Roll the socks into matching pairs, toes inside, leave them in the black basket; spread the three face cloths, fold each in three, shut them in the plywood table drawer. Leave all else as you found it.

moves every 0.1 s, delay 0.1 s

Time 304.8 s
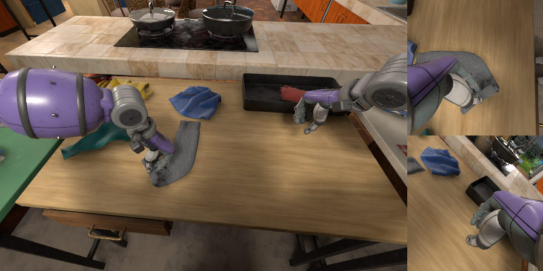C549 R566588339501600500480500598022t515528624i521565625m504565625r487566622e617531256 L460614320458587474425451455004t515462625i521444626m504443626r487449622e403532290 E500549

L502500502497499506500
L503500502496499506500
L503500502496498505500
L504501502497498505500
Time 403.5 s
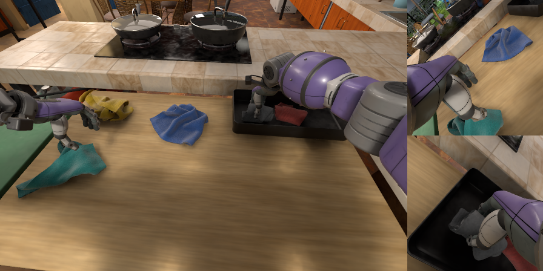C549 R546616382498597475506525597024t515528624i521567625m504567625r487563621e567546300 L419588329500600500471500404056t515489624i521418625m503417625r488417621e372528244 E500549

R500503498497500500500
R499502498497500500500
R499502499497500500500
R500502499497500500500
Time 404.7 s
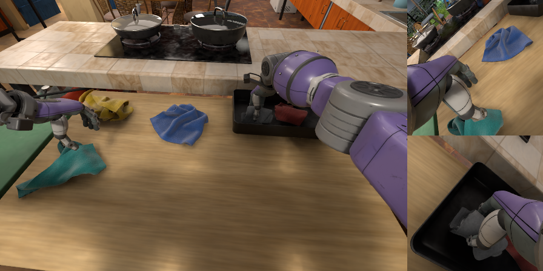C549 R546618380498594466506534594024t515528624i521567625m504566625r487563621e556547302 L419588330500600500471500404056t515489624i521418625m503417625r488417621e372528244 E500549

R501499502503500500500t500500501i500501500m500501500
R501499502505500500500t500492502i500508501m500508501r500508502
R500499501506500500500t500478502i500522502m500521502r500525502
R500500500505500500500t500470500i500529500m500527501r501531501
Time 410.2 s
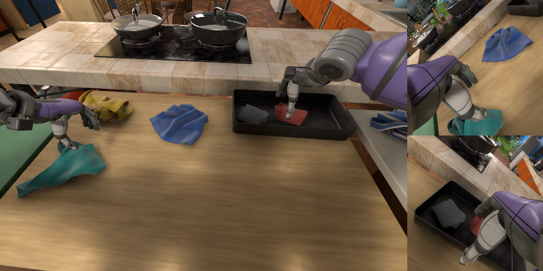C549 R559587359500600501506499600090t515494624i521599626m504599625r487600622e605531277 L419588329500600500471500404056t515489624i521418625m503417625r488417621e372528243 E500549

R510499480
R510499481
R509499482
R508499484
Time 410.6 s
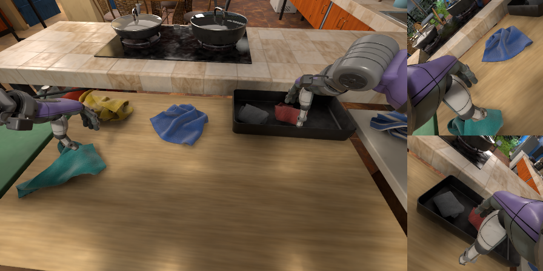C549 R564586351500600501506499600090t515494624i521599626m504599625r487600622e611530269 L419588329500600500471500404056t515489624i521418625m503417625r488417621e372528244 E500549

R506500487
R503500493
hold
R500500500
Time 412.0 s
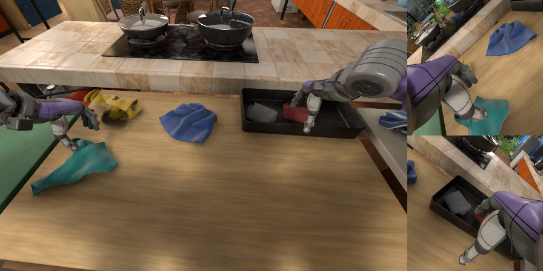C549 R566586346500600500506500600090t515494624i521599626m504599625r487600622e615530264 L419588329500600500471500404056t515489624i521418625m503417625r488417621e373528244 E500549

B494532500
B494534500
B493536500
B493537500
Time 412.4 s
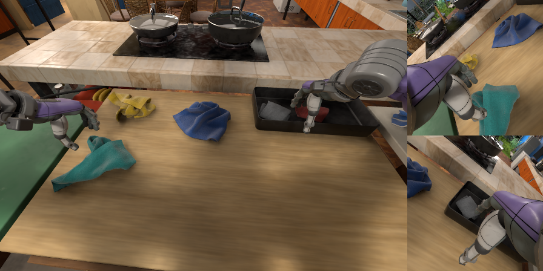C549 R566586346500600500506500600090t515494624i521599626m504599625r487600622e615530264 L419588329500600500471500404056t515489624i521418625m503417625r488417621e374528244 E500549

B492538500
B492538500
B493537500
B493536501
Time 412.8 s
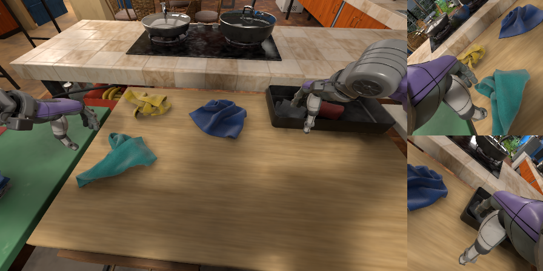C549 R566586346500600500506500600090t515494624i521599626m504599625r487600622e616530264 L419588330500600500471500404056t515489624i521418625m503417625r488417621e374528244 E500549

B493534501
B494532500
B494531500
B495528500
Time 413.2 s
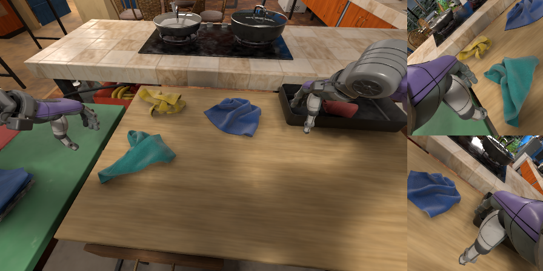C549 R566586346500600500506500600090t515494624i521599626m504599625r487600622e615530264 L419588330500600500471500404056t515489624i521418625m503417625r488417621e374528244 E500549

B495524500
B496521500
B497516500
B498512500
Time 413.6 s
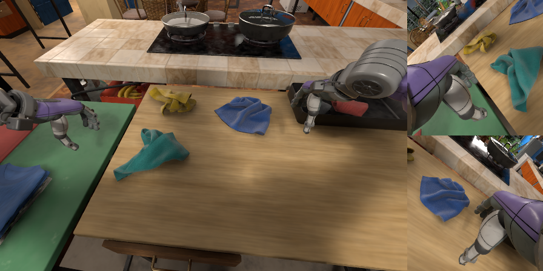C549 R566586346500600500506500600090t515494624i521599626m504599625r487600622e615530264 L419588330500600500471500404056t515489624i521418625m503417625r488417621e373528244 E500549

B498508500
hold
hold
hold
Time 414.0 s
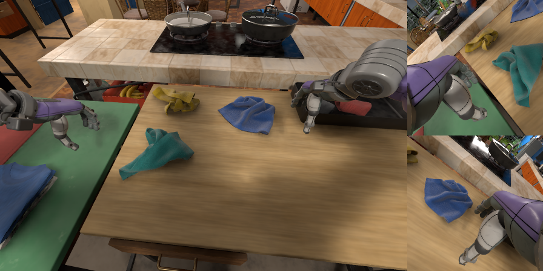C549 R566586346500600500506500600090t515494624i521599626m504599625r487600622e614530264 L419588330500600500471500404056t515489624i521418625m503417625r488417621e372528244 E500549

hold
hold
L501501499500503500500t500498500i500501500m501501500r500501500
L503502498500507500500t500494500i500507500m501507500r500507500
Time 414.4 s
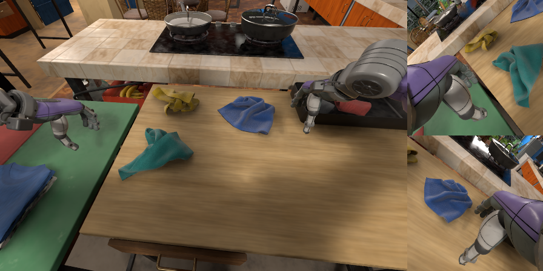C549 R566586346500600500506500600090t515494624i521599626m504599625r487600622e614530264 L419588329500600500470500405056t515489624i521418625m504417625r488417621e372528244 E500549

L504503497500509500500i500511500m500511500r500511500
L504503497500510500500t500495500i500505500m500505500r500505500
L505505497500511500500t500496500i500505500m500505500r500505500
L505506496500512500500
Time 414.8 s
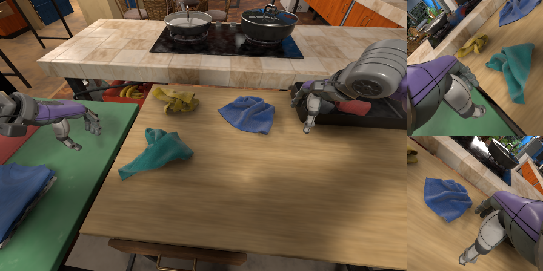C549 R566586346500600500506500600090t515494624i521599626m504599625r487600622e614530264 L420590328500600500457500410042t515483624i521426625m504426625r488426621e372529243 E500549

L505508496500513500500t500497500
L506509496500513500500t500499500
L506510496500514500500t501494499i500503499m500502499
L506512496500514500500t501500500i499500500m499500500
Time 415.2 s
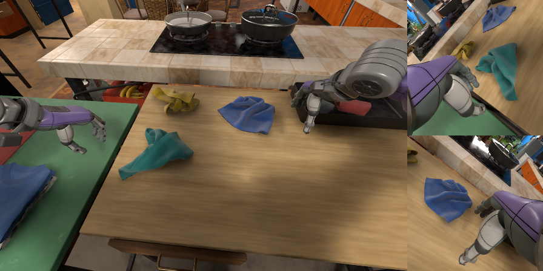C549 R566586346500600500506500600090t515494624i521599626m504599625r487600622e614530264 L423593326500600500440500420036t515480624i521429625m504429625r488428621e372529245 E500549

L506513496500515500500t500495500i500503500m500501500
L507514496500515500500t500501501i500498501m500499501
L507514497500515500500
L506514497500515500500i500498500m500499500
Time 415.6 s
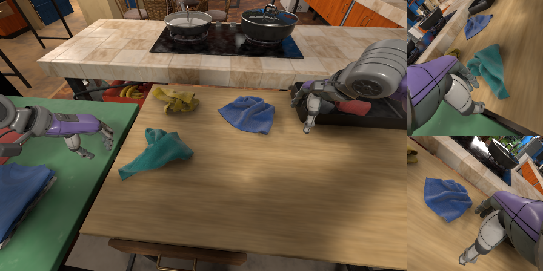C549 R566586346500600500506500600090t515494624i521599626m504599625r487600622e614530264 L426600325500600500422500438033t515477625i521429626m504429626r488428621e373530249 E500549

L506514497500514500500
L505515496500514500500
L505515496500513499500
L505515497501512498500e504501511
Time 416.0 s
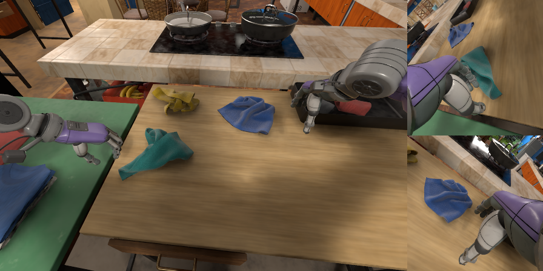C549 R566586346500600500506500600090t515494624i521599626m504599625r487600622e614530264 L428605323500600500412500453034t515478625i521429625m504429625r488428621e374532252 E500549

L505515498501511497500e504503510
L503515498501510497500
L503515498501509498500
L503512498501507498500
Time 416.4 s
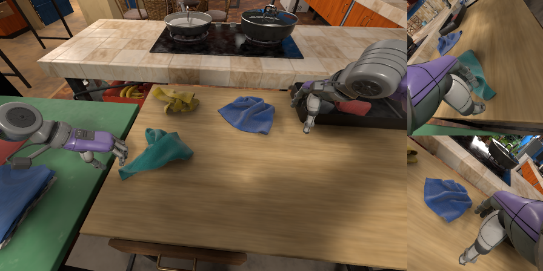C549 R566586346500600500506500600090t515494624i521599626m504599625r487600622e614531264 L430612322504600501405505468034t515478625i521429625m504428625r488428621e376534256 E500549

L502507499501504498500
hold
hold
hold
L500502501
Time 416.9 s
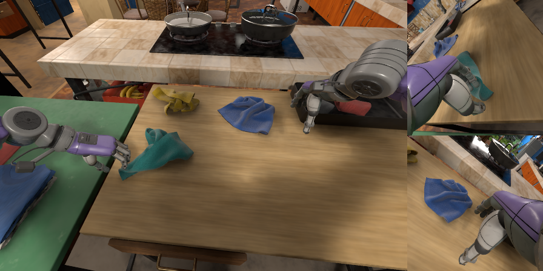C549 R566586346500600500506500600090t515494624i521599626m504599625r487600622e614531264 L431615322506600502404507473034t515478625i521429625m504428625r488428621e377536258 E500549

L499505502
L499507503
L500508503
L500509503
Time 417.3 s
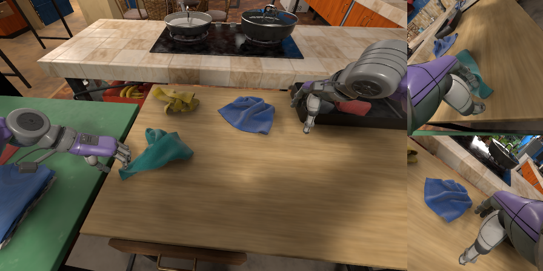C549 R566586346500600500506500600090t515494624i521599626m504599625r487600622e614531264 L431617323507600502404507473034t515478625i521429625m504428625r488428621e377536259 E500549

L499508503500501500500
L499507503
L500506503500500499500
hold
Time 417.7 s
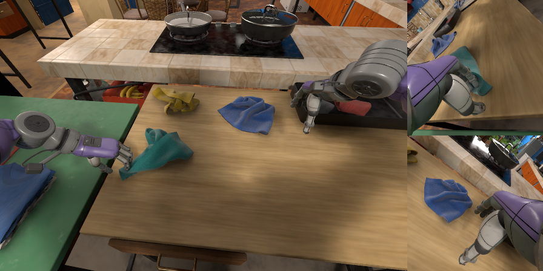C549 R566586346500600500506500600090t515494624i521599626m504599625r487600622e614531264 L431620324507600502404507474034t515478625i521429625m504428625r488428621e379538261 E500549

hold
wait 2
L500501500
hold
L500502500
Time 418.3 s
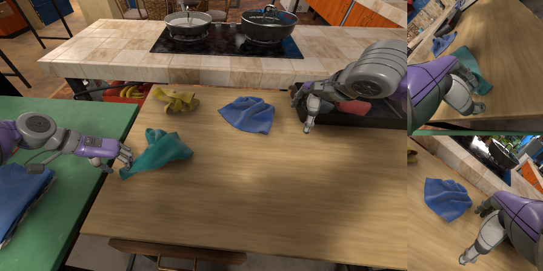C549 R566586346500600500506500600090t515494624i521599626m504599625r487600622e614531264 L431621325507600502404508474034t515478625i521429625m504428625r488428621e379539261 E500549

hold
L500502500
hold
L500501500
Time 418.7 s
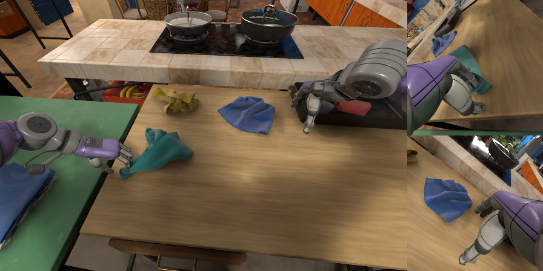C549 R566586346500600500506500600090t515494624i521599626m504599625r487600622e614531264 L431622325507600502404508474034t515478625i521429625m504428625r488428621e379539262 E500549

L500501500
hold
L500501500
hold
L500501500
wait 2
Lt500494499i500504500m500505500r500505500
L501501500t500494500
Li500504500m500505500r500505500
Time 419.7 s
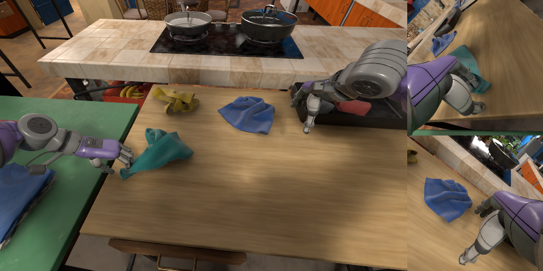C549 R566586346500600500506500600090t515494624i521599626m504599625r487600622e614531264 L431622325508600502404508474027t515474624i521431625m504432625r488432621e379539262 E500549

L501501500t500496500i500504500m500505500r500505500
L502501501t500496500i500504500m500505500r500505500
Lt500496500i500505500m500505500r500505500
L501501501t500496500i500505500m500505500r500505500
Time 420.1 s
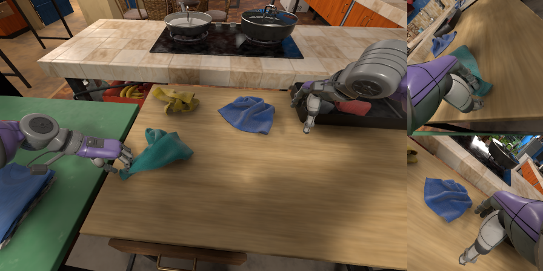C549 R566586346500600500506500600090t515494624i521599626m504599625r487600622e614531264 L432622325508600502404508474019t515470624i521435625m504436625r488437621e379539262 E500549

L501501500t500495500i500505500m500505500r500505500
L501501500t499495500i500505500m500505500r500505500
L501502500t499495500i500505500m500506500r500505500
L501502501t500495500i500506500m500506500r500505500
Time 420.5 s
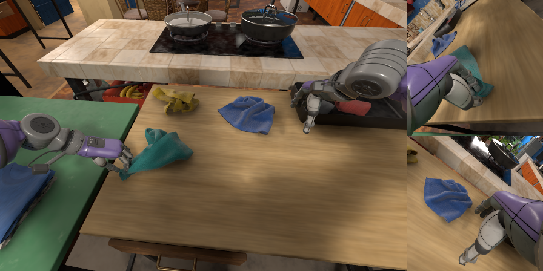C549 R566586346500600500506500600090t515494624i521599626m504599625r487600622e613531264 L432622325508600502404508473008t515464625i521440626m504442626r488444622e379539262 E500549

L501501500t500495500i500506500m500506500r500505500
L501502500t500494500i500506500m500507500r500505500
L500502500t500493499i500507499m500507499r500505500
Lt500494499i500508498m500507498r500504500
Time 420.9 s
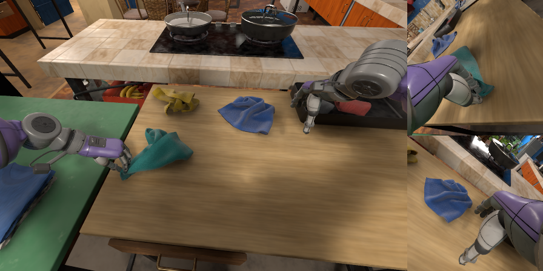C549 R566586346500600500506500600090t515494624i521599626m504599625r487600622e613531264 L433622325508600502404508473001t515462626i521445627m504448627r487450622e379540263 E500549

Lt500491497i500506498m501504498
Lt501482494i499511496m501504498
Lt502475490i498515494m501505497
Lt502473489i498517493
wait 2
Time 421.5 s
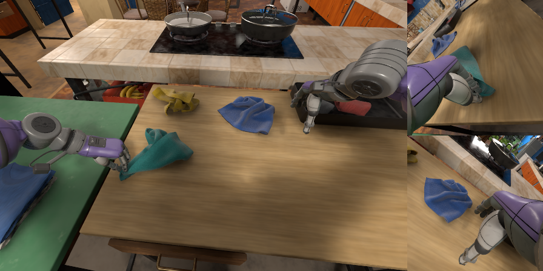C549 R566586346500600500506500600090t515494624i521599626m504599625r487600622e613531264 L433622325508600502404508473000t515461625i521445627m505455624r487453622e379540263 E500549

L500493500
L501485500
L502480500
L502476500
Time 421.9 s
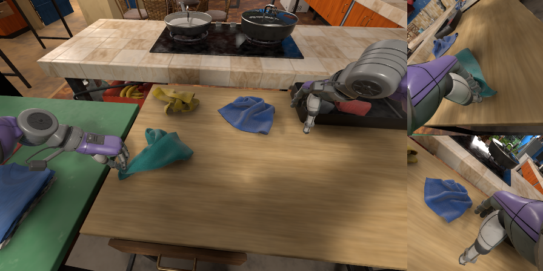C549 R566586346500600500506500600090t515494624i521599626m504599625r487600622e614531264 L433617325507600502404508473000t515460625i521445627m505454624r487453622e379538262 E500549

L503473501
L504472501
L505471500
L506470500e498488497
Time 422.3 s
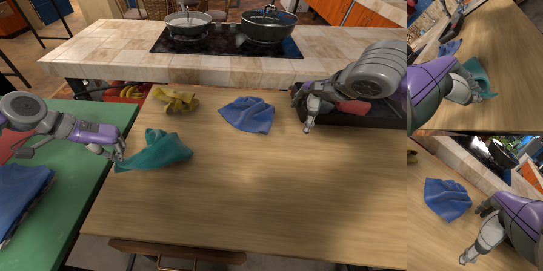C549 R566586346500600500506500600090t515494624i521599626m504599625r487600622e614531264 L434606325507600502404508473000t515460625i521445627m505454624r487453622e377535259 E500549

L508469500
L510469501
L512468501
L513470501
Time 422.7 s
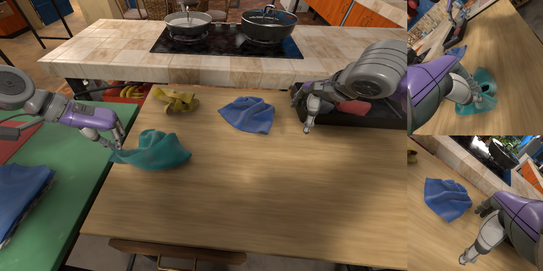C549 R566586346500600500506500600090t515494624i521599626m504599625r487600622e614531264 L438592325507600502404508473000t515460625i521445627m505454624r487453622e377530258 E500549

L515470502
L516471502
L517473503e504488508
L517475502
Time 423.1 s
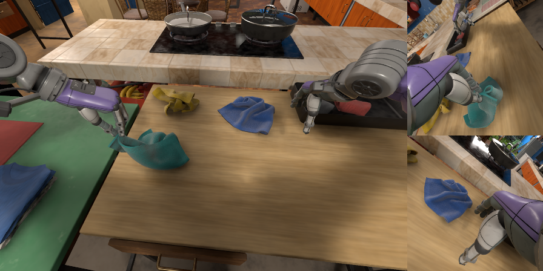C549 R566586346500600500506500600090t515494624i521599626m504599625r487600622e614531264 L445579326507600502404508473000t515460625i521445627m505454624r487453622e377527260 E500549

L517477502
L516480502
L514482502
L512486502
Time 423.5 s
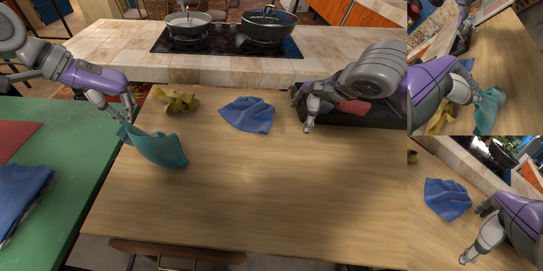C549 R566586346500600500506500600090t515494624i521599626m504599625r487600622e614531264 L452569327507600502404508473000t515460625i521445627m505454624r487453622e380522264 E500549

L507492501
hold
hold
hold
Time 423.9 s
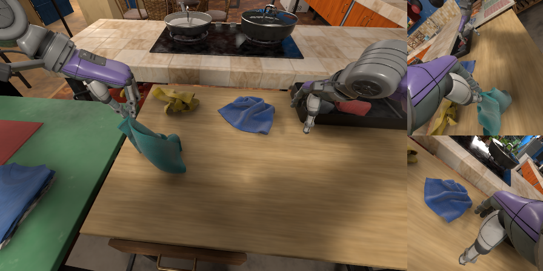C549 R566586346500600500506500600090t515494624i521599626m504599625r487600622e614531264 L455566327507600502404508474000t515460625i521445627m505454624r487453622e381521266 E500549

hold
hold
hold
hold
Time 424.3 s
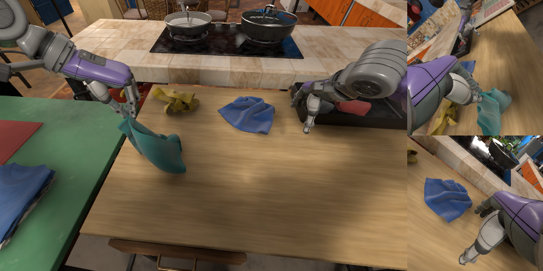C549 R566586346500600500506500600090t515494624i521599626m504599625r487600622e614531264 L455566327507600502404508474000t515460625i521445627m505454624r487453622e381521266 E500549

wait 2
L503493501
L506485502500500499500
L508480502500500498500
L508478502501500497500e504491503
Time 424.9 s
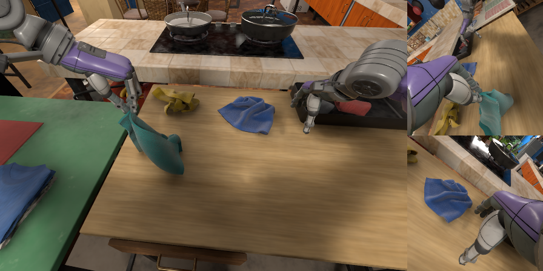C549 R566586346500600500506500600090t515494624i521599626m504599625r487600622e614531264 L456562328508600502404509474000t515460625i521445627m505454624r487453622e382520267 E500549

L509475503501500497500
L511473503501500497500
L512472503501500497500
L511471504501500496500
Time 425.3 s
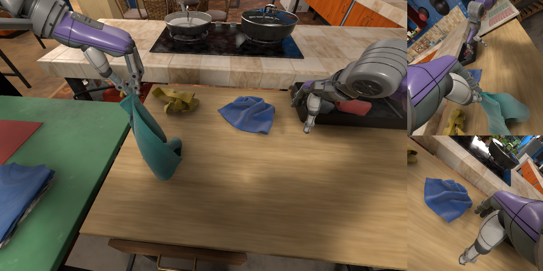C549 R566586346500600500506500600090t515494624i521599626m504599625r487600622e614530264 L461549329513599504405514474000t515460625i521445627m505454624r487453622e384515269 E500549

L512469504501500496500
L511471503501500497500e507489506
L511471503501500497500e507487505
L511472503501500497500e507488505
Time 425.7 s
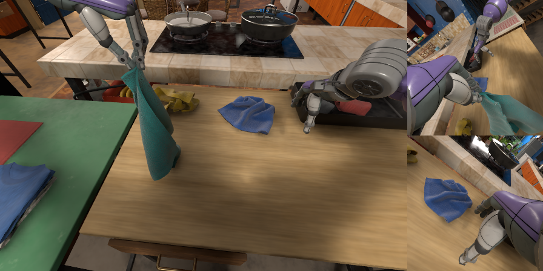C549 R566586346500600500506500600090t515494624i521599626m504599625r487600622e614531264 L466538331518598505405519474000t515460625i521445627m505454624r487453622e386512271 E500549

L511475503501500497500e507490505
L509477502500500497500
L508480502500500497500
L506483502501500498500
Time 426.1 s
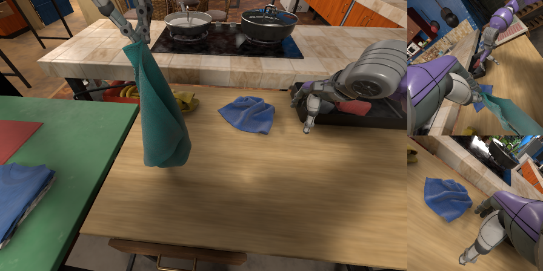C549 R566586346500600500506500600090t515494624i521599626m504599625r487600622e613531264 L471527332522597506406523474000t515460625i521445627m505454624r487453622e389508273 E500549

L504491501
hold
hold
hold
